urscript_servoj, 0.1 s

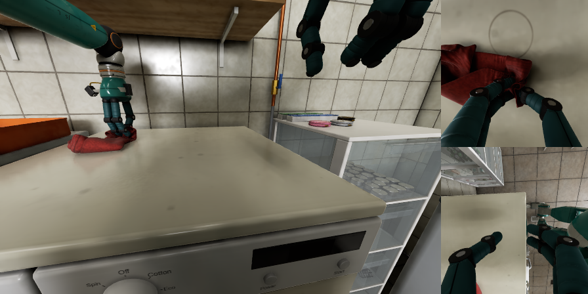R joints 122 78 -64 132 117 -95 -95, 346 -169 165, 0 0 -100, -100 1 0, 40, tips 0 -29 146, 12 28 146, -12 28 146. L joints 117 41 -95 40 -69 85 10, 676 196 28, -3 -2 -100, 97 -22 -3, 0, tips 0 8 146, 12 -6 147, -12 -5 147. Torso joints 399. Base. Head -10 18. Camera 190 -16 120, 94 -16 -31, -17 -99 0
servoj([2.1241, 1.3641, -1.1241, 2.3075, 2.0506, -1.6630, -1.6629]) # right
rq_move(174) # right
set_thumb([0.000, -0.029, 0.146]) # right
set_index([0.012, 0.028, 0.146]) # right
set_middle([-0.012, 0.028, 0.146]) # right
servoj([2.0410, 0.7088, -1.6637, 0.7049, -1.2010, 1.4803, 0.1749]) # left
rq_move(255) # left
set_thumb([0.000, 0.008, 0.146]) # left
set_index([0.012, -0.006, 0.147]) # left
set_middle([-0.012, -0.005, 0.147]) # left
set_torso([0.399])
set_base([0.000, 0.000, 0.0000])
set_head([-0.1730, 0.3132])

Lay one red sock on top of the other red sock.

rq_move(175) # right
rq_move(214) # left
set_thumb([0.000, 0.024, 0.145]) # left
set_index([0.012, -0.023, 0.146]) # left
set_middle([-0.012, -0.023, 0.146]) # left
